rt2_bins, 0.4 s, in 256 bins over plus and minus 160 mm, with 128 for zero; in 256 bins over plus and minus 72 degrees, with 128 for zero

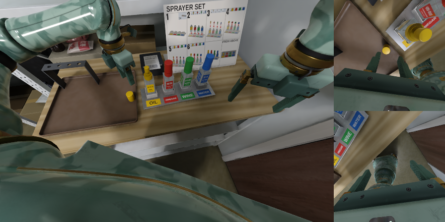R 397 -156 202, -1 0 -100, 0 -100 0, 110. L 426 276 137, 0 -1 -100, -45 -89 1, 47. Base. Head 18 60. Camera 153 21 457, 48 15 -87, 31 -95 0

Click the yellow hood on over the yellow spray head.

0 128 128 128 128 128 128 0 121 139 81 127 128 102 145 128 128 128 128 128
